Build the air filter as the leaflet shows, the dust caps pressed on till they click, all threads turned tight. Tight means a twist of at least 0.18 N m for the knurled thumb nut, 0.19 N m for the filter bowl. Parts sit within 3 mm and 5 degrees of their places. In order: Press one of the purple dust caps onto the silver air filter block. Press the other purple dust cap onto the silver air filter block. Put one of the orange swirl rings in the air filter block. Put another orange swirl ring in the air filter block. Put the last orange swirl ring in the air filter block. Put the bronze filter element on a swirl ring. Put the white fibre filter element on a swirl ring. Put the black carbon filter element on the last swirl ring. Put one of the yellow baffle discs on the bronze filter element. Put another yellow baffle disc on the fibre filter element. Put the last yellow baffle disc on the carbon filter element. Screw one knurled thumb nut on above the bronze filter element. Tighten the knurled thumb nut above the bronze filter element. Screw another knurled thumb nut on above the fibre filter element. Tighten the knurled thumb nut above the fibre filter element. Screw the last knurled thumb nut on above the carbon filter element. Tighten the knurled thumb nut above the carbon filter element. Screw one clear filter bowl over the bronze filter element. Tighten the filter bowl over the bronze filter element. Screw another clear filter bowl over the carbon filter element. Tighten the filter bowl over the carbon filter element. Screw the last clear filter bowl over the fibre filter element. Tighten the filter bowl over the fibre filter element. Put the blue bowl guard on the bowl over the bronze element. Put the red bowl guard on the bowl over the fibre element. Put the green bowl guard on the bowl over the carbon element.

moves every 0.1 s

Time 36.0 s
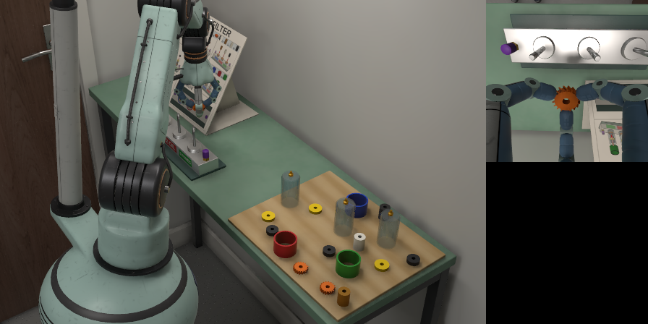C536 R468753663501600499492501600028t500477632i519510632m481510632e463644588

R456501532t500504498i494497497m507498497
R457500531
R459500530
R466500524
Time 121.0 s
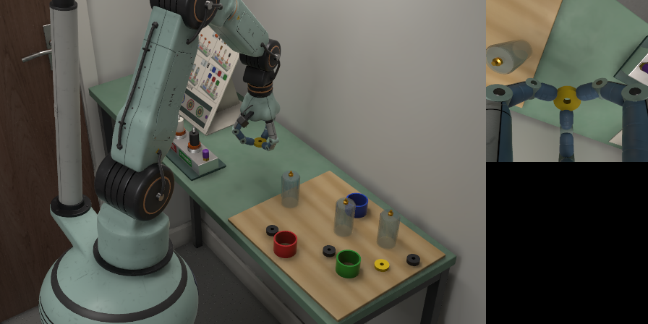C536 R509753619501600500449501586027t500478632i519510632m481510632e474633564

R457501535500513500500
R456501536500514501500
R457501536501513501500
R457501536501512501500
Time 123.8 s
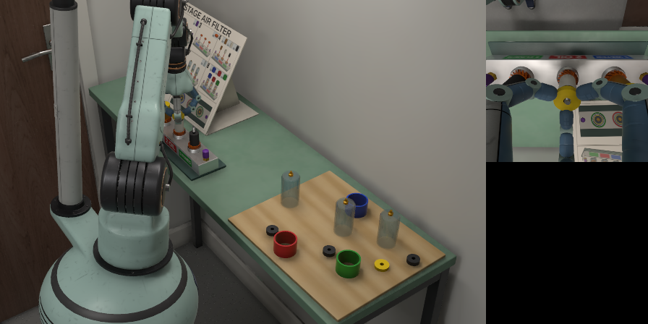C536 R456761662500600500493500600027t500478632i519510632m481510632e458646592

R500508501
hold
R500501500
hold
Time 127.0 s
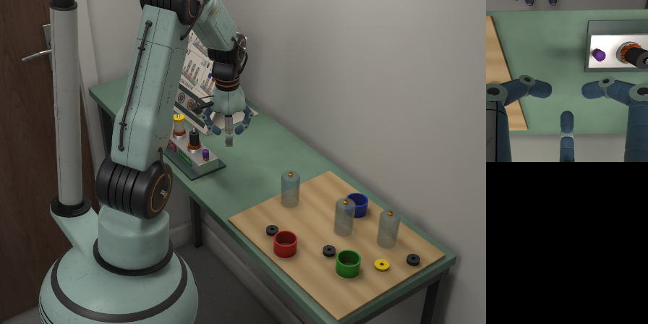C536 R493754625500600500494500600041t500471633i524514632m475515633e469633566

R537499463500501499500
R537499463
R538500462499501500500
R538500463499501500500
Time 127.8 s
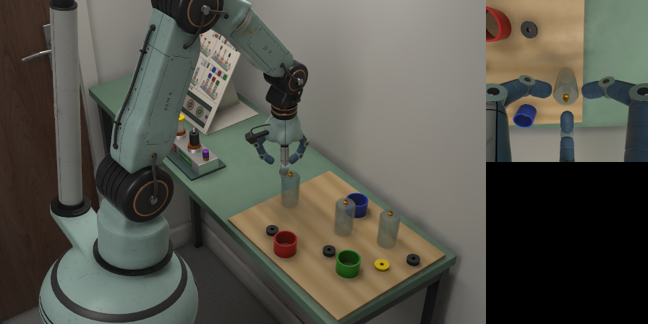C536 R524753595499600501496499600041t500471633i524514632m475515633e477631553

R538500463
R538500464500501499500
R538501463
R538501463499501500500
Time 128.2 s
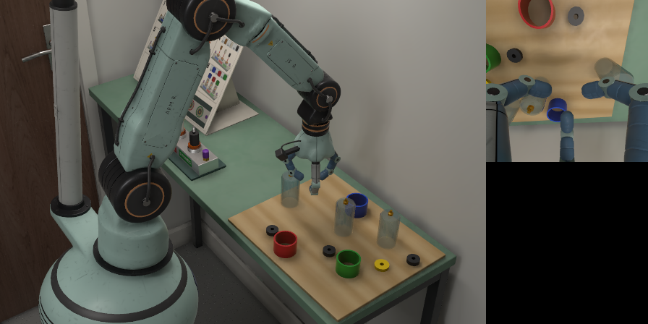C536 R542754576500600501497499600041t500471633i524514632m475515633e483633550

R538500463
R539500463
R538501464
R538503463500501499500
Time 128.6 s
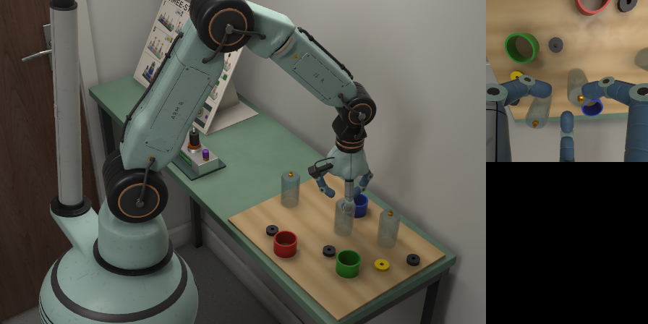C536 R559754560499600500498500600041t500471633i524514632m475515633e493637546

R537507463
R536513465
R531523470499501499500
R526533476
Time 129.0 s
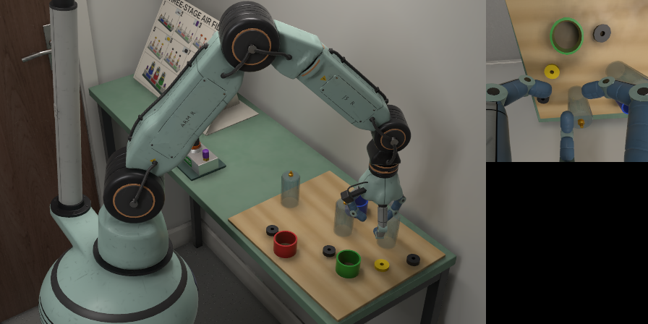C536 R574759545500600501499499600041t500471633i524514632m475515633e505644541

R516539485
R507541494
R501533499
R500522500
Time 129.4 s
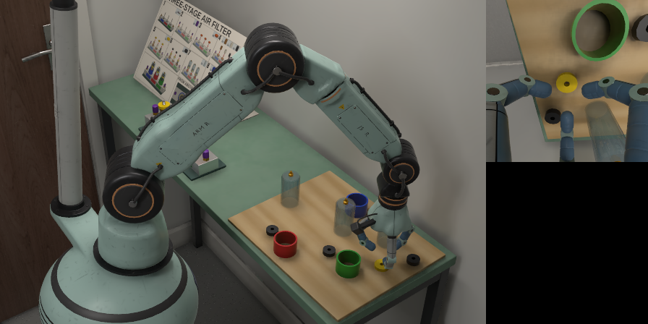C536 R579776540500600500499500600041t500471633i524514632m475515633e515653540

R500510500
hold
hold
hold
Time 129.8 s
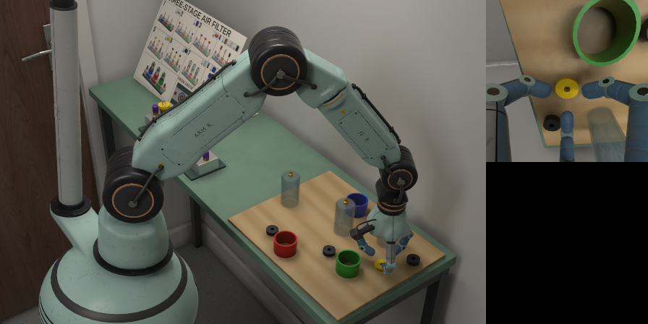C536 R579778540500600500499500600041t500471633i524514632m475515633e516655540

R499502500
R499505500
R499510500
R499512500
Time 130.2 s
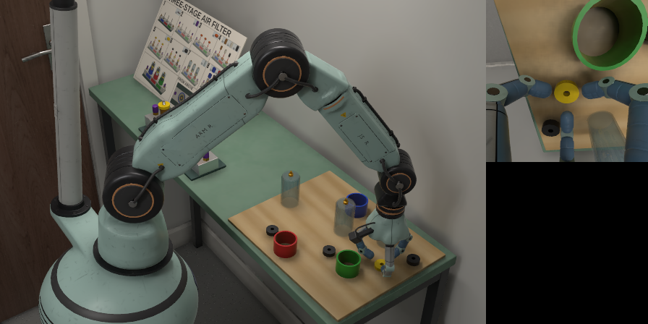C536 R578781540501600500499500600041t500471633i524514632m475515633e517656540

R500510500
R500507500
R500504500
hold
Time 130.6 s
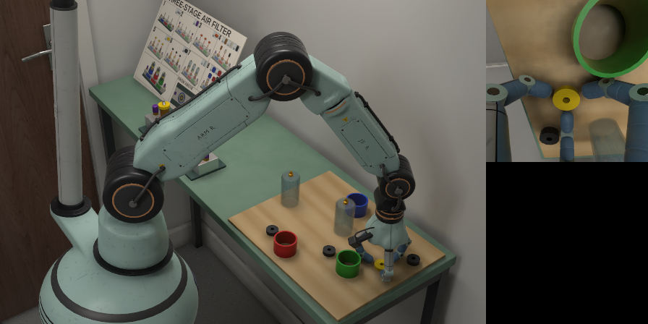C536 R578784540500600500499500600041t500471633i524514632m475515633e519657540

hold
hold
Rt500506500i496498501m505497500
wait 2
Rt500503500i495497500m505497500
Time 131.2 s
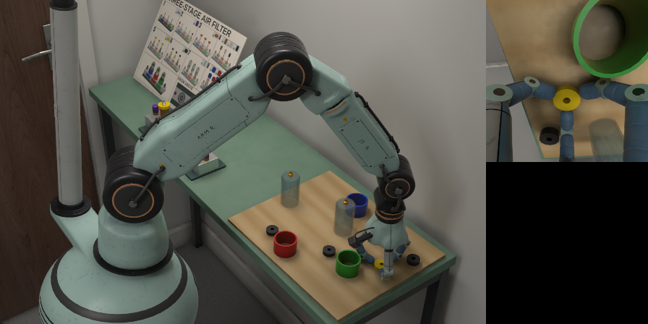C536 R578784540501600500499500600032t500477633i521512633m479512633e519657540

Rt500503500i495497500m505497500
hold
Rt500500499i498499498m502499498
Rt500502497i495497496m505497496
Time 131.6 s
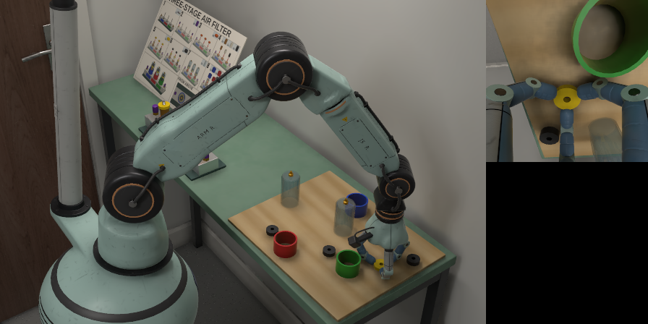C536 R578784540500600500499500600028t500477633i519511633m481511633e519657540

Rt500504496i492495494m508496494
Ri493496495
R500496500t500504498m507497496
R500489500i493497497m506497497
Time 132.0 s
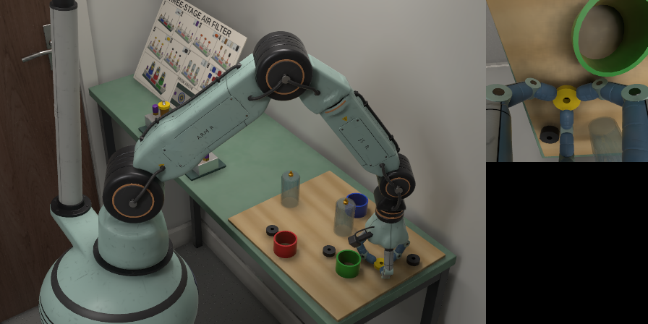C536 R578783540500600500499500600027t500478632i519510632m482510632e519657540

R500477500
R500462500
R495454504
R489452511
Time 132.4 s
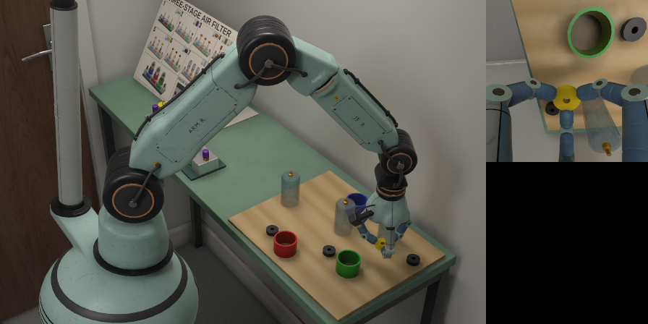C536 R577766542501600500499500600027t500478632i518511632m482510632e511649540

R480458520
R471468528500499501500
R465479534
R462488537
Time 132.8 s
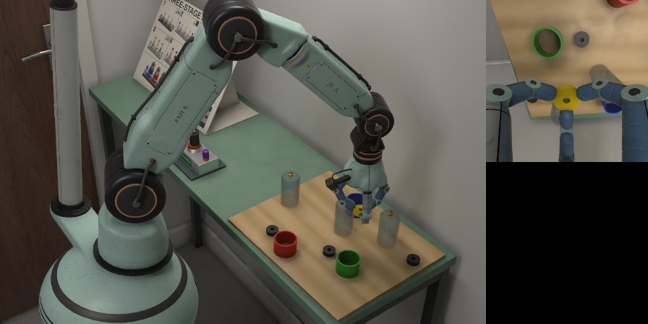C536 R563754554501600500499500600027t500478632i518511632m482510632e497639544

R460495538500499501500
R460499539
R460500538
R459500539
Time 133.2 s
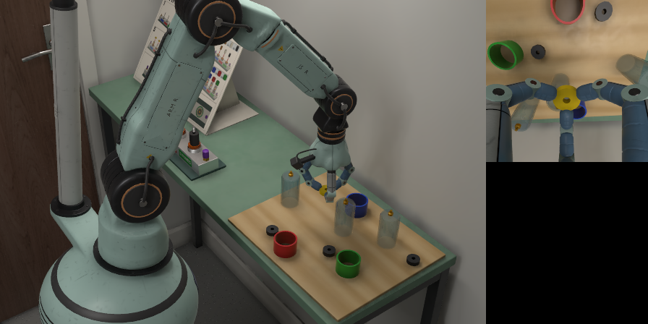C536 R546753571501600499498501600027t500478632i518511632m482510632e486633548

R459500539501499501500i494496496
R460501538
R459501539500499500500
R460500539500499500500
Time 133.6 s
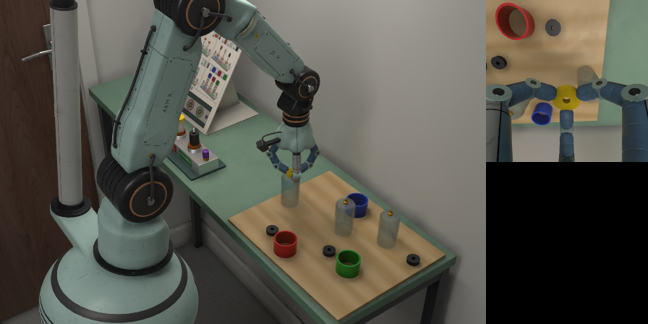C536 R528753588501600499497501600027t500478632i519510632m482510632e477631551

R460500539501499501500
R460500540501499501500
R459501540
R460501539501499501500
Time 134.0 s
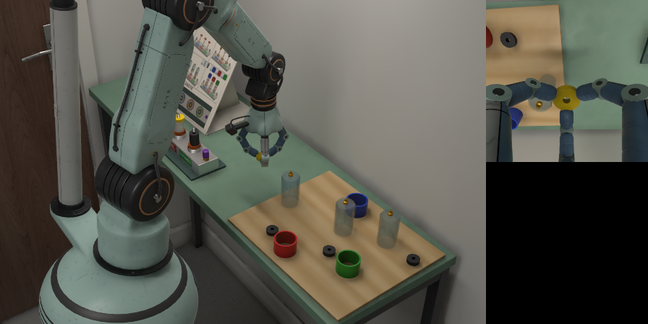C536 R511753605501600499495501600027t500478632i519510632m482510632e472630555

R459501539501499501500
R460500538
R460500540500499501500
R460501540
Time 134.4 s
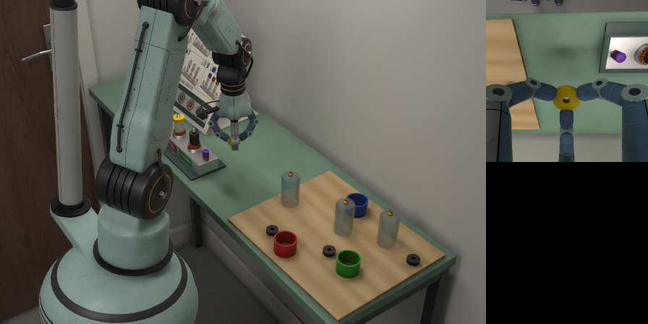C536 R493753621501600499494501600027t500478632i519510632m482510632e469631562

R460501539501499501500
R459501540
R461501538
R463501537
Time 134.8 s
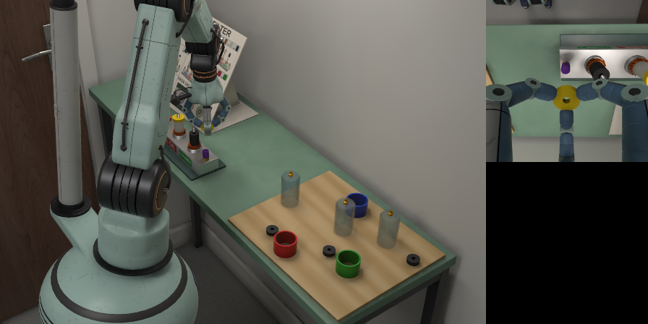C536 R476753638500600499493501600027t500478632i519510632m482510632e465634571

R470501530
R479501520
R489500511
R496500505501499500500
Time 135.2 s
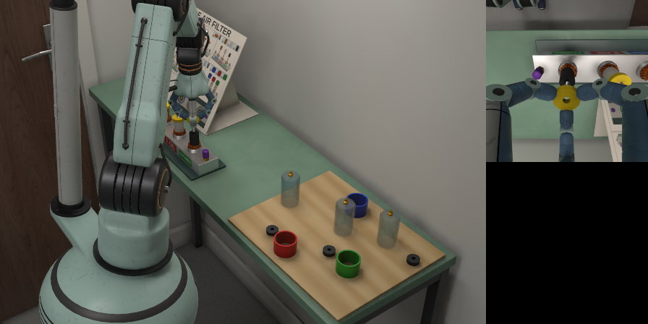C536 R468753646500600500493500600027t500478632i519510632m482510632e462637577

hold
R500500500
hold
R500502500
R501505500499500501500
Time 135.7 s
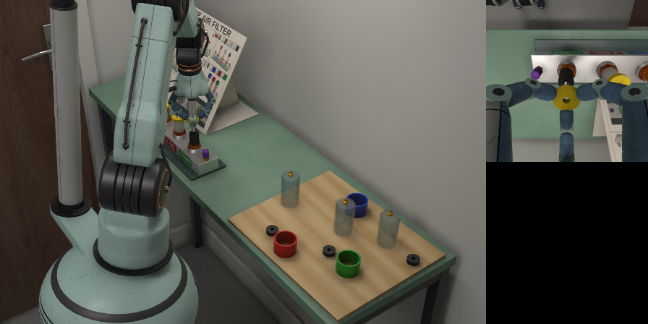C536 R468753646500600500493500600027t500478632i519510632m482510632e462637578

R501508500
R500511501499500500500
R500511501
R500508500
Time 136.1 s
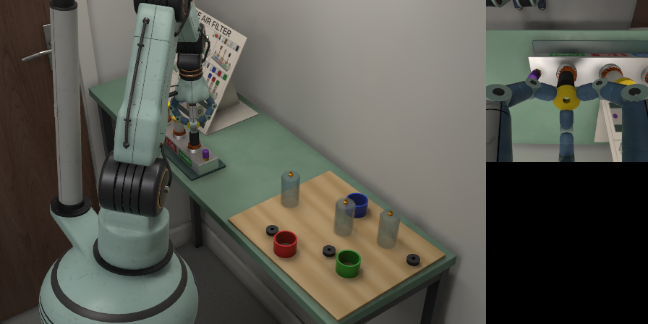C536 R468758646500600499493501600027t500478632i519510632m482510632e463639581

R500505499
hold
hold
hold
R500504500
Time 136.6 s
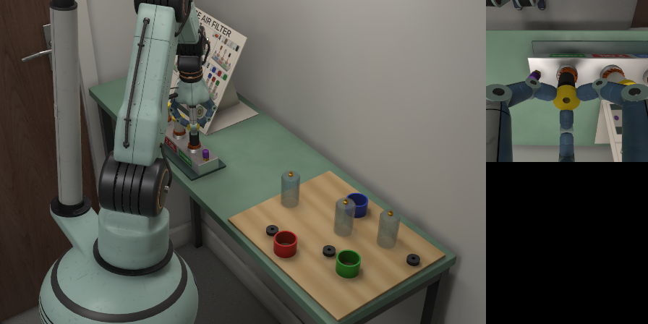C536 R468759646500600499493501600027t500478632i519510632m482510632e463639581

R500508500
R500509500
R500508500
R500505500
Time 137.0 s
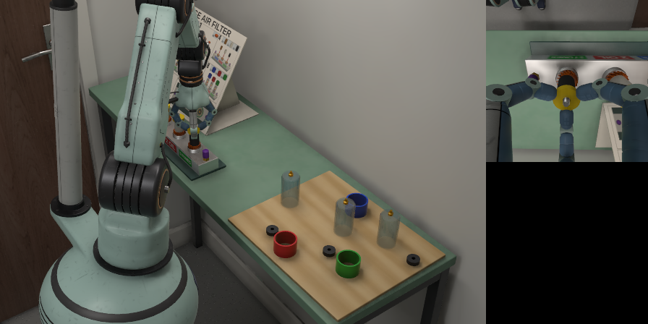C536 R468762646500600499493501600027t500478632i519510632m482510632e463641583

hold
Rm505496498
hold
Ri494496497
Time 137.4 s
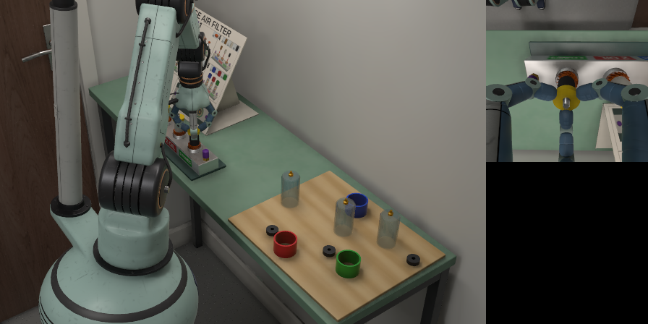C536 R468763646500600499493501600027t500478632i519510632m482509632e463641583

Rt500498504i500499504m500500504
Rt500483513i518510515m482511515
Rt500459517i535521517m465521517
Rt500447510i545527510m455527510
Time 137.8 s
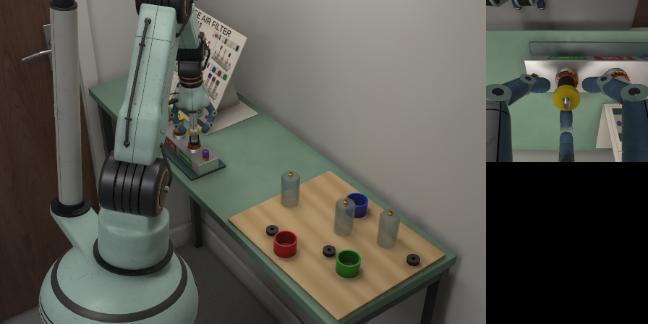C536 R468763646500600499493501600062t500460645i534519646m466518646e463641583

Rt500463502m467520501
Rt500480497
Rt500492498i510506497m490506497
Rt500495499
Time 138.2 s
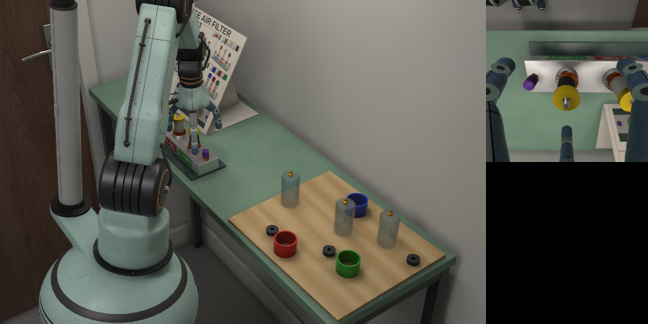C536 R468763646500600499493501600140t500421647i567538648m433538648e463641583

Rm496503499
Rt500499500
R500497500t500511500i491495500m510495500
R500491500t500513500i489494500
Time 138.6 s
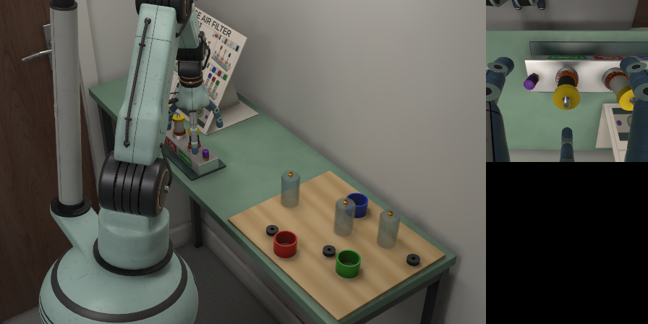C536 R468762646500600499493501600135t500424647i566538647m435538647e463641583

R503485496500498500500t500511500i490494500m510494500
R508483487500495500500t500507499i491495499m509495499
R514485478500491500500t500506500i490494500m509494500
R518489473500489500500t500505500i490494500m510494500
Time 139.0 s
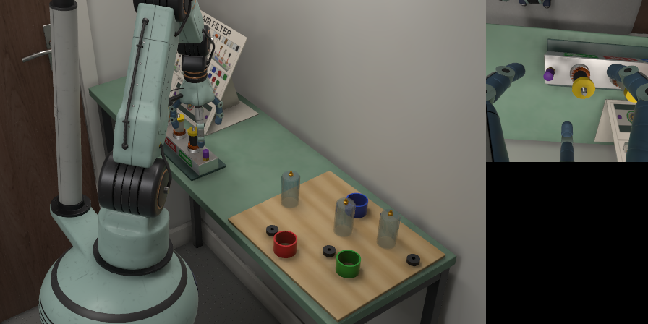C536 R472755639500600499483501599109t500435647i553531647m446531647e463636576

R520494470500487500500t500506500i489494500m510494500
R520497468500486500500t500507500i490494500m510494500
R520498468499485500500t500508500i490494500m510494500
R520499468499483500500t500508500i490494500m510494500
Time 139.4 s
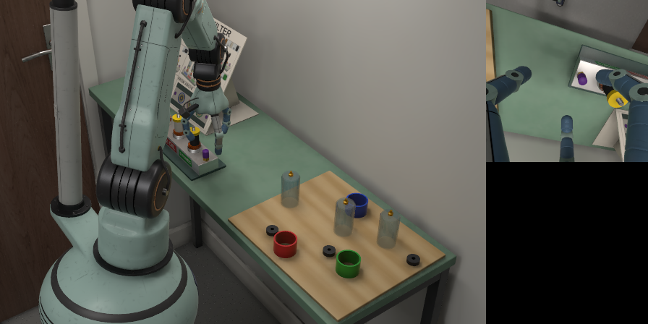C536 R481754626500600499462501592086t500443647i541524647m458524647e465632566

R520500468500482500500t500509500i490494500m510494500
R521500468500482500500t500509500i489494500m511494500
R521500468499481500500t500509500i489494500m511494500
R520500469499481500500t500512500i489494500m511494500
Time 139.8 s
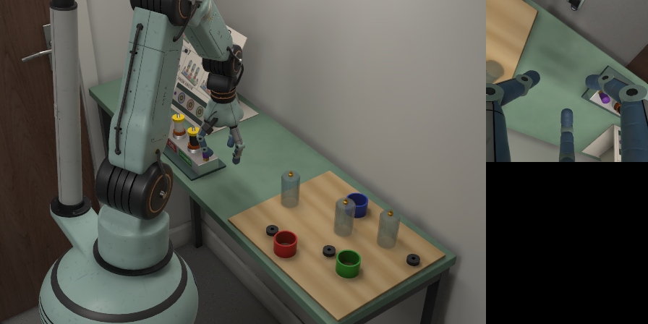C536 R490754612500600500438500578059t500454647i529517647m470517647e466629557

R520501469500481500500t500512500i495497500m505497500
R520501469500481499500t500512500i496498500m505497500
R520502468500480499500t500512500i498499500
R520503469499480500500t500502499i494497498m506496498
